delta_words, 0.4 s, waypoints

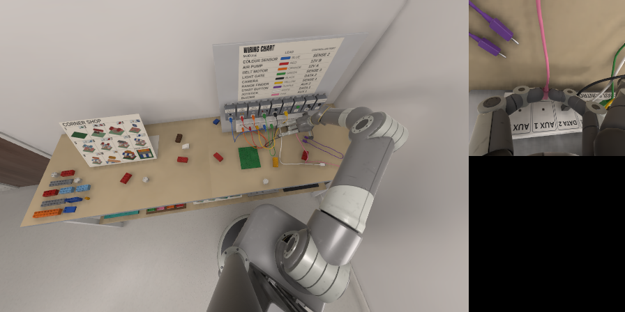R 409 862 671, -22 90 38, -96 -12 -27, 7, tips 0 -18 157, 30 126 156, 0 12 160, -30 126 155. Base. Head 33 62. Camera 924, 0 88 47, 100 0 0

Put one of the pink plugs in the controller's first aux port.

R up 5 away 5 tipaway 0 close 7t500507496i500501500m500489494r500500500 B500500500
